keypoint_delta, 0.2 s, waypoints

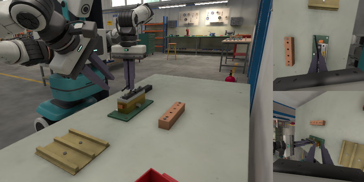R -91 143 508, 37 71 60, -39 70 -60, 23. L -32 222 704, 0 100 1, -95 0 32, 5. Base. Camera 1137, -1 33 95, 100 3 0

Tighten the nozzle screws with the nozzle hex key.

R500500500 L498492499504500491495500497 B500500500
